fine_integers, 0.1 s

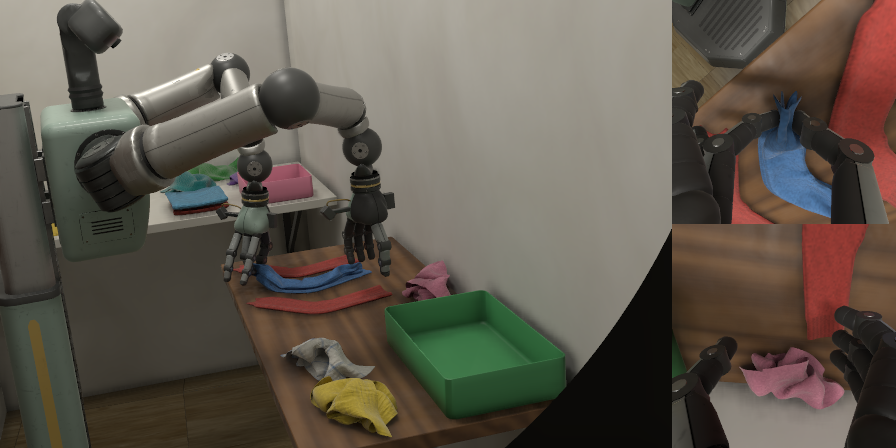R 545 -194 101, 0 0 -100, -11 99 0, 89, tips 0 -54 145, 23 53 146, 0 53 147, -23 53 147. L 357 71 45, -10 4 -99, 71 70 -5, 5, tips 0 13 144, 23 -77 145, 0 -9 144, -23 -84 143. Base. Camera -3 -1859 686, 27 92 -27, 95 -30 -9
54473,-19410,10140,-1759,31340,-20,8934,0,-5426,14507,2303,5269,14635,0,5278,14668,-2303,5278,14670,35738,7097,4526,-11793,-27934,121,470,0,1325,14359,2303,-7732,14500,0,-914,14443,-2303,-8358,14335,0,0,0

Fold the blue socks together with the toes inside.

54484,-19401,10116,-1760,31343,-8,9013,0,-5410,14499,2303,5308,14632,0,5238,14663,-2303,5238,14665,36655,6387,5388,-11574,-27377,14,0,0,978,14245,2303,-7802,14512,0,-415,14242,-2303,-8760,14055,10,11,0
